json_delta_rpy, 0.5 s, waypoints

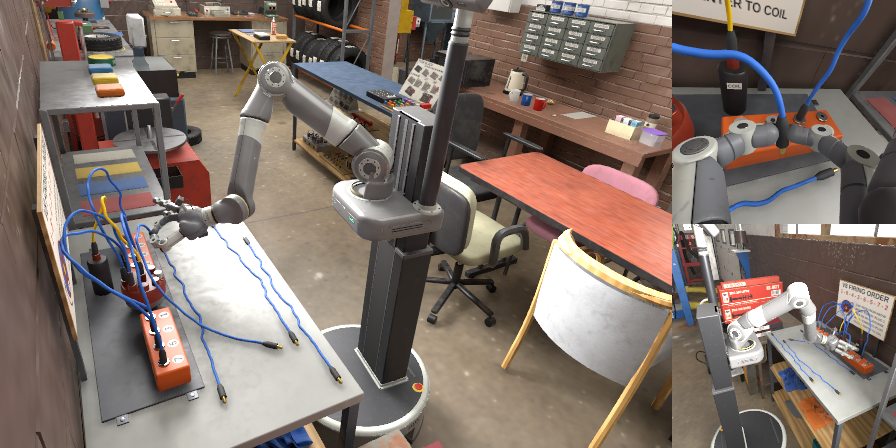R 735 -118 134, 89 -29 -36, -23 -95 20, 8, tips 0 -18 157, 30 127 155, 0 13 160, -30 126 155. Base. Camera 764 1181 904, -39 -77 -50, -91 41 7

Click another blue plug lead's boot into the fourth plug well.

{"arm": {"position": {"x": 62.5, "y": -7.4, "z": -9.4}, "rotation": {"roll": 7.5, "pitch": -14.8, "yaw": -12.5}, "grip": 0.00, "thumb": {"thumb_x": 0.0, "thumb_y": 14.5, "thumb_z": -8.4}, "index": {"index_x": 0.0, "index_y": 0.0, "index_z": -0.5}, "middle": {"middle_x": 0.0, "middle_y": -23.3, "middle_z": -16.0}, "ring": {"ring_x": 0.0, "ring_y": 0.3, "ring_z": -0.3}}}
